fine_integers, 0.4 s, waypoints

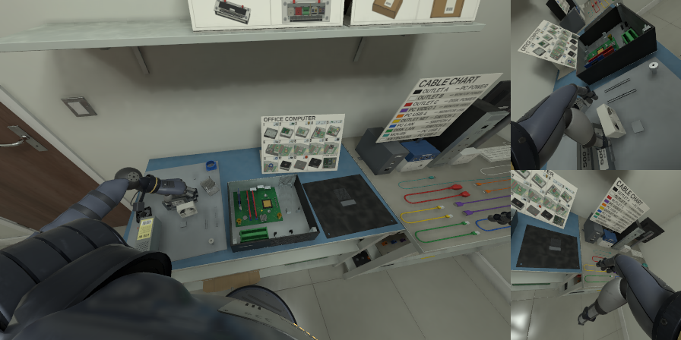R 409 -410 374, 0 0 -100, 100 0 0, 96, tips 15 -12 123, 21 106 124, 4 106 125, -13 107 122, -28 104 102. L 345 438 102, 1 -1 -100, -69 73 -1, 81, tips 14 1 124, 24 -95 126, 6 -95 125, -10 -40 66, -21 -39 60. Base. Camera 122 29 728, 60 24 -76, 37 -93 0
40903,-40963,37432,-22211,-22214,1,9600,1495,-1205,12306,2111,10565,12424,395,10633,12532,-1254,10668,12163,-2815,10436,10223,34489,43849,10226,-11606,29139,-148,8072,1449,100,12418,2397,-9469,12551,630,-9474,12518,-959,-4005,6624,-2101,-3886,5955,0,0,0

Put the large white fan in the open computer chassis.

40947,-40992,37406,-22215,-22215,6,9600,1492,-1200,12307,2112,10562,12425,393,10631,12533,-1256,10666,12164,-2816,10434,10224,34201,43812,7258,-11586,29269,44,8068,1455,92,12420,2396,-9485,12548,628,-9490,12519,-965,-4005,6637,-2077,-3889,5959,-1,3,2
